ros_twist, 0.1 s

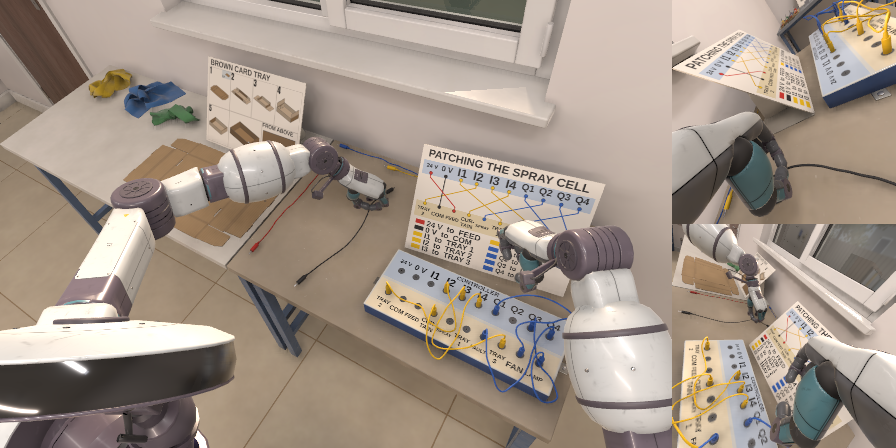R 737 -235 227, -3 6 -100, 71 70 2, 20, tips 24 30 133, 25 86 135, 9 55 93. L 869 206 50, 13 6 -99, -43 90 0, 0, tips 24 -49 134, 28 -65 136, 9 -54 88. Base. Camera 165 -299 1084, 46 43 -78, 54 -83 -14

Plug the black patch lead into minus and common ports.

right_twist: {linear: {x: -0.030, y: 0.050, z: -0.019}, angular: {x: 0.07, y: 0.06, z: -0.07}}
right_gripper: {position: 0.020}
right_thumb: {thumb_x: 0.000, thumb_y: 0.000, thumb_z: 0.000}
right_index: {index_x: 0.000, index_y: 0.000, index_z: 0.000}
right_middle: {middle_x: 0.000, middle_y: 0.000, middle_z: 0.000}
left_twist: {linear: {x: -0.091, y: 0.016, z: 0.200}, angular: {x: 0.00, y: 0.00, z: 0.00}}
left_gripper: {position: 0.000}
left_thumb: {thumb_x: 0.000, thumb_y: 0.000, thumb_z: 0.000}
left_index: {index_x: 0.000, index_y: 0.000, index_z: 0.000}
left_middle: {middle_x: 0.000, middle_y: -0.004, middle_z: -0.014}
cmd_vel: {linear: {x: 0.000, y: 0.000}, angular: {z: 0.00}}
